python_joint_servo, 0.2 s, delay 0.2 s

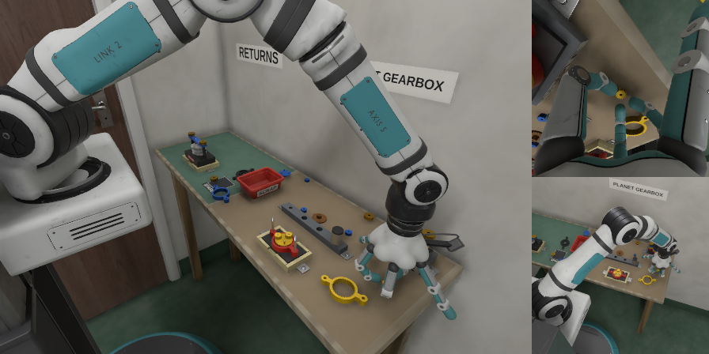R joints 36 54 87 0 40 151, 540 -352 12, -1 1 -100, -99 13 1, 26, tips 0 -21 132, 111 -36 131, 12 17 133, -12 17 133, -111 -36 131. Torso joints 706. Base. Camera 106 -549 511, 49 72 -50, 82 -57 -2
arm.servo_j([0.635, 0.937, 1.512, 0.007, 0.701, 2.635])
arm.gripper.move(0.026)
arm.move_thumb(0.000, -0.021, 0.132)
arm.move_index(0.111, -0.036, 0.131)
arm.move_middle(0.012, 0.017, 0.133)
arm.move_ring(-0.012, 0.017, 0.133)
arm.move_little(-0.111, -0.036, 0.131)
torso.move(0.706)
base.move(0.000, 0.000, 0.000)

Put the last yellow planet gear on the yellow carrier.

arm.servo_j([0.631, 0.960, 1.507, -0.006, 0.679, 2.649])
arm.gripper.move(0.016)
arm.move_thumb(0.000, -0.016, 0.132)
arm.move_index(0.112, -0.037, 0.129)
arm.move_middle(0.009, 0.012, 0.133)
arm.move_ring(-0.009, 0.013, 0.133)
arm.move_little(-0.113, -0.037, 0.130)
